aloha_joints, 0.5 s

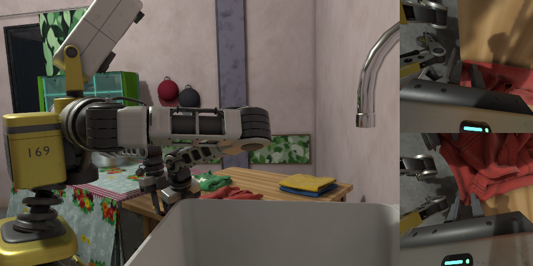R joints 87 30 -116 127 -123 60 15, 318 -42 14, 16 22 -96, 99 0 17, 22. L joints 55 40 -81 128 59 -85 -6, 307 80 16, 5 -17 -98, 100 1 5, 20. Torso joints 308. Base. Camera -169 -877 400, 56 82 -12, 82 -56 -5
[0.962, 0.705, -1.408, 2.229, 1.024, -1.476, -0.106, 0.19, 1.518, 0.526, -2.020, 2.215, -2.146, 1.042, 0.266, 0.20, 0.308, 0.000, 0.000, 0.000]

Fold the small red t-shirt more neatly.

[0.953, 0.705, -1.415, 2.239, 1.019, -1.481, -0.093, 0.07, 1.514, 0.524, -2.023, 2.207, -2.129, 1.039, 0.258, 0.07, 0.307, 0.000, 0.000, 0.000]
